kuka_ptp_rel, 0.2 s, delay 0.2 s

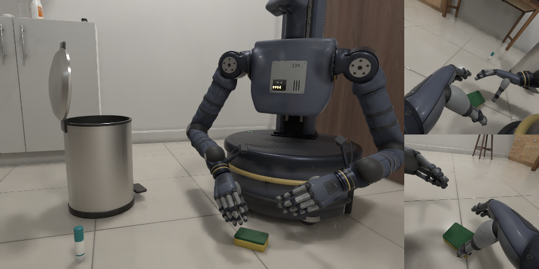R joints -2 32 -37 110 32 -34 30, 404 -45 100, -3 54 -84, 95 27 14, 96, tips 15 -9 124, 21 102 125, 4 102 125, -12 102 122, -28 102 104. L joints -14 24 -8 113 75 -53 8, 378 82 176, -19 -84 -51, -98 22 1, 96, tips 15 12 123, 21 -106 124, 4 -106 125, -13 -107 122, -28 -104 102. Torso joints 56. Camera 1218 230 506, -87 -45 -19, -46 89 1

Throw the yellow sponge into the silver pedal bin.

R: PTP_REL {A1 0.76, A2 -1.43, A3 -2.07, A4 -5.07, A5 0.73, A6 3.77, A7 -1.98}
R: GRIP(95.5)
